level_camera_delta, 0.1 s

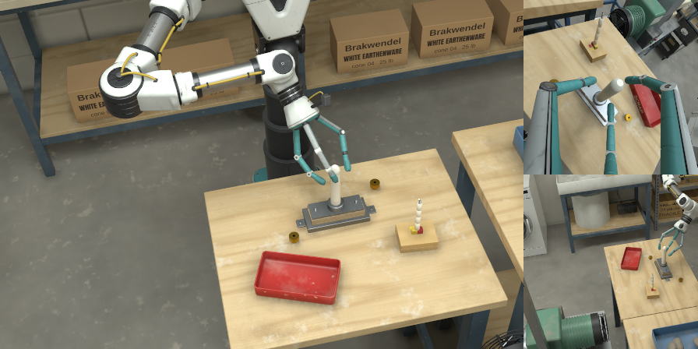R 59 1367 1251, 43 70 -58, -81 0 -59, 63, tips 0 -38 199, 33 19 200, -33 19 199. Camera 1519, -6 73 68, 100 8 0

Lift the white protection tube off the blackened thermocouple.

R500500500500500500478t500512500i489494500m510494500
